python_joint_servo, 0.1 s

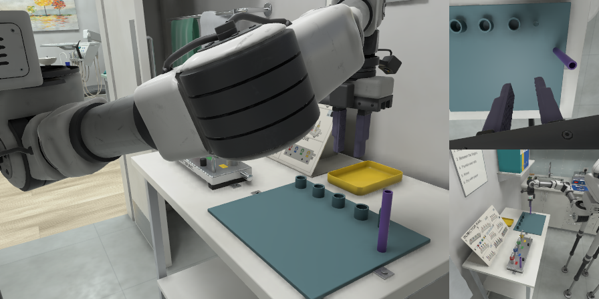R joints 79 104 -77 101 -73 100 22, 673 -209 168, 0 1 -100, 6 -100 -1, 28. Torso joints 612. Base. Camera 155 -544 370, 57 76 -32, 79 -61 -5
arm.servo_j([1.375, 1.822, -1.342, 1.770, -1.269, 1.738, 0.391])
arm.gripper.move(0.028)
torso.move(0.612)
base.move(0.000, 0.000, 0.000)

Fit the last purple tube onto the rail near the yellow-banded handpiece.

arm.servo_j([1.420, 1.797, -1.367, 1.691, -1.314, 1.740, 0.267])
